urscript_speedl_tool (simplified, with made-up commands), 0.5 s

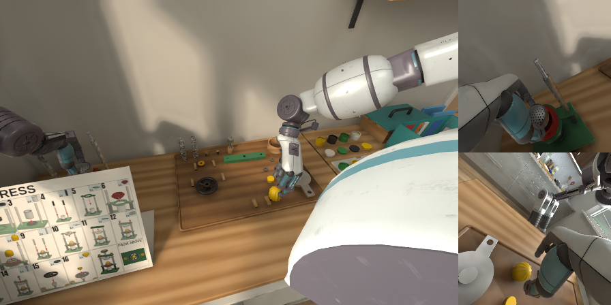R 174 554 465, -26 97 -1, 4 0 -100, 41, tips 22 16 153, 22 100 154, 8 54 93. L -481 471 463, 0 100 0, 37 0 -93, 34, tips 22 -20 153, 22 -94 155, 8 -55 79. Base. Head -52 42. Camera 639, 0 66 75, 100 0 0

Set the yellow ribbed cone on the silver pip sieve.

right: speedl(in_tool([0.015, 0.000, 0.066, 0.00, 0.00, 0.00]), a=5)
right: rq_move(172)
right: set_thumb([0.000, 0.004, 0.000])
right: set_index([0.000, -0.004, 0.000])
right: set_middle([0.000, 0.000, 0.000])
left: speedl(in_tool([-0.001, 0.003, 0.010, 0.01, 0.02, 0.00]), a=5)
left: rq_move(215)
left: set_thumb([0.000, 0.000, 0.000])
left: set_index([0.000, 0.000, 0.000])
left: set_middle([0.000, 0.000, 0.000])
set_base([0.000, 0.000, 0.000])
set_head([0.00, 0.00])
